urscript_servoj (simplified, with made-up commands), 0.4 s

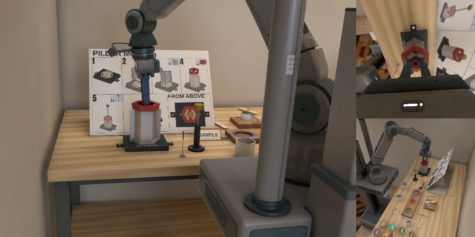R joints -42 26 -1 100 -3 57 -45, 434 320 968, 0 -7 -100, 100 -2 0, 22. Torso joints 491. Base. Camera -692 461 1239, 94 -20 -28, -20 -98 4
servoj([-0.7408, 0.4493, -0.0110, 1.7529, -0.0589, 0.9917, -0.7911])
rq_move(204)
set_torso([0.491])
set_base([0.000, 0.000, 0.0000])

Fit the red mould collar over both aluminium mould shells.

servoj([-0.7390, 0.4619, -0.0100, 1.7632, -0.0601, 0.9687, -0.7902])
rq_move(227)
set_base([0.000, 0.000, -0.0003])
